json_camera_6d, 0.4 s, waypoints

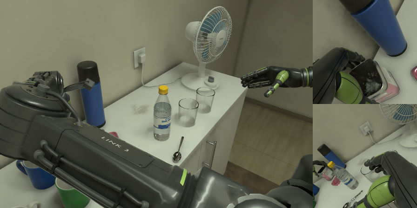R 322 -59 742, -87 48 -9, -36 -51 78, 93, tips 15 -7 125, 21 101 126, 4 100 125, -13 101 122, -27 98 105. L -302 57 781, -2 84 54, 33 51 -79, 95, tips 15 6 124, 21 -102 125, 4 -104 125, -13 -100 122, -28 -100 105. Camera 585, 2 -84 -55
{"right": {"position": [0.322, -0.059, 0.742], "rotation": [-0.332, -0.712, -0.618, -0.362, -0.509, 0.781], "gripper": 0.093, "thumb": [0.015, -0.007, 0.125], "index": [0.021, 0.101, 0.126], "middle": [0.004, 0.100, 0.125], "ring": [-0.013, 0.101, 0.122], "little": [-0.027, 0.098, 0.105]}, "left": {"position": [-0.302, 0.057, 0.781], "rotation": [0.943, -0.164, 0.289, 0.332, 0.510, -0.794], "gripper": 0.095, "thumb": [0.015, 0.006, 0.124], "index": [0.021, -0.102, 0.125], "middle": [0.004, -0.104, 0.125], "ring": [-0.013, -0.100, 0.122], "little": [-0.028, -0.100, 0.105]}}

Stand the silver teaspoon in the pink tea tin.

{"right": {"position": [0.322, -0.059, 0.742], "rotation": [-0.332, -0.712, -0.618, -0.361, -0.509, 0.781], "gripper": 0.093, "thumb": [0.015, -0.007, 0.125], "index": [0.021, 0.101, 0.126], "middle": [0.004, 0.100, 0.126], "ring": [-0.013, 0.101, 0.122], "little": [-0.028, 0.101, 0.104]}, "left": {"position": [-0.302, 0.015, 0.756], "rotation": [0.943, -0.164, 0.289, 0.332, 0.510, -0.793], "gripper": 0.096, "thumb": [0.015, 0.011, 0.123], "index": [0.021, -0.105, 0.125], "middle": [0.004, -0.105, 0.125], "ring": [-0.013, -0.105, 0.121], "little": [-0.028, -0.103, 0.103]}}
